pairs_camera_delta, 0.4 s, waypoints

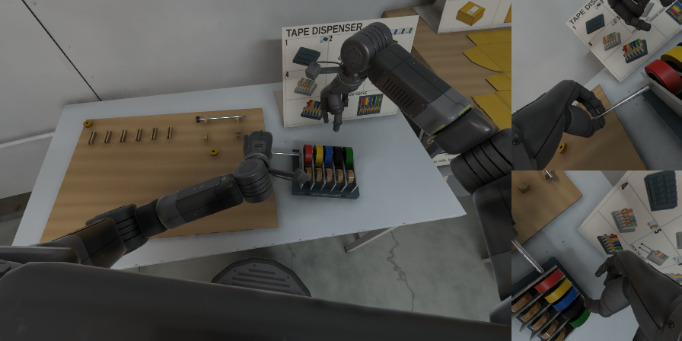R 212 -135 638, 16 81 57, -18 -54 82, 29, tips 15 17 124, 15 78 126, 6 44 74, -10 40 66, -21 39 59. L 25 -56 674, 4 13 99, -7 99 -12, 5, tips 15 -36 124, 24 -56 126, 6 -56 125, -10 -43 56, -22 -42 51. Base. Head 7 58. Camera 621, -1 -50 -87

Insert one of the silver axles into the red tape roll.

R: position x=+0 y=+0 z=+0 grip=+1 thumb thumb_x=+0 thumb_y=+0 thumb_z=+0 index index_x=+0 index_y=+0 index_z=+0 middle middle_x=+0 middle_y=+0 middle_z=+0 ring ring_x=+0 ring_y=+0 ring_z=+0 little little_x=+0 little_y=+0 little_z=+0 | L: position x=+37 y=+2 z=-3 grip=-5 thumb thumb_x=+2 thumb_y=-18 thumb_z=-7 index index_x=-2 index_y=+9 index_z=-4 middle middle_x=+0 middle_y=+7 middle_z=-3 ring ring_x=+0 ring_y=+0 ring_z=+0 little little_x=+0 little_y=+0 little_z=+0 | base forward=+0 left=+0 turn_left=+0.0 | head pan=-0.2 tilt=+0.0
